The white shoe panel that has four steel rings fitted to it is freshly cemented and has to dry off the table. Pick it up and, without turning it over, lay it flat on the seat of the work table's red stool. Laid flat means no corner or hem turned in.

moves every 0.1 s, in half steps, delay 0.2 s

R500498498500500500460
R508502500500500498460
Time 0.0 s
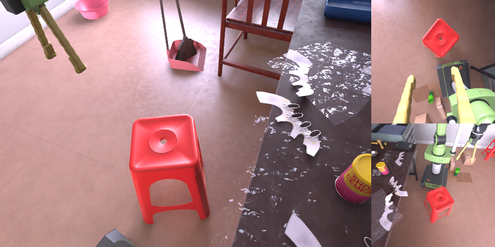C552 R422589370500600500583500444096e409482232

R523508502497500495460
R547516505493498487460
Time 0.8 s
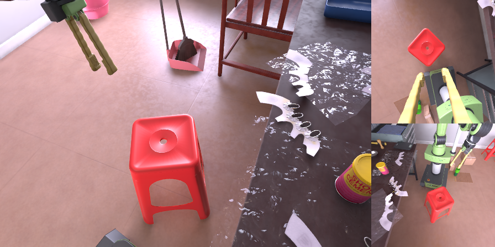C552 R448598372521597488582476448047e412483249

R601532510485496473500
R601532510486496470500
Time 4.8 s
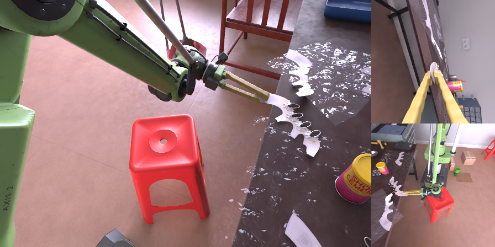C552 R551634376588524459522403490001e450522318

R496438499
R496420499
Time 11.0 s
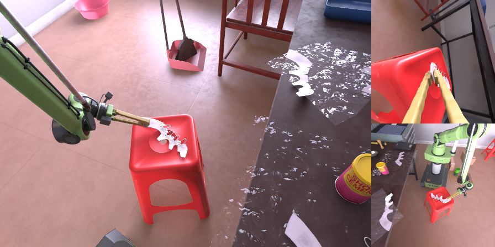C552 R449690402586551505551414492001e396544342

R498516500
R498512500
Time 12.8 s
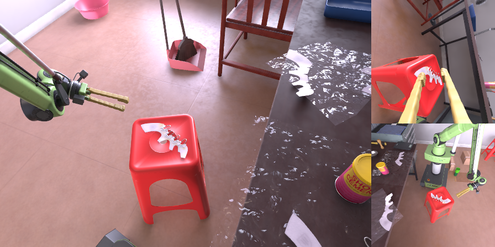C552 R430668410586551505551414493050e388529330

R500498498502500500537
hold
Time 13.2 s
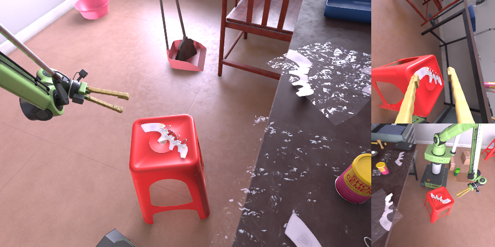C552 R430668410586551505551414492086e388529330

hold
hold
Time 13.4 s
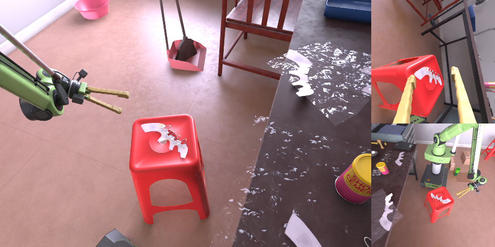C552 R430668410586551505551414492096e388529330

hold
hold
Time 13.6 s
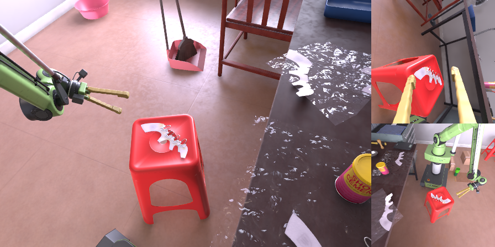C552 R430668410586551505551414492096e388529330

hold
hold
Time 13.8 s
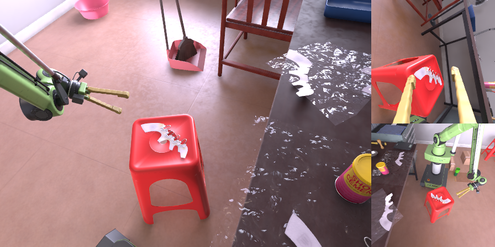C552 R430668410586551505551414492096e388529330

hold
hold
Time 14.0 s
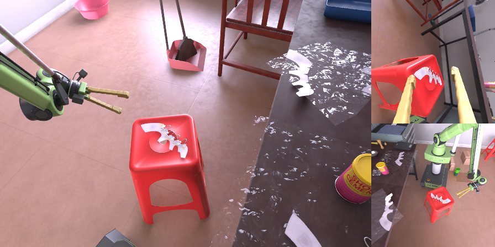C552 R430668410586551505551414492096e388529330

hold
hold
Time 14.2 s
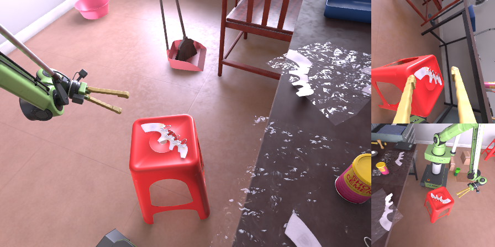C552 R430668410586551505551414492096e388529330

done
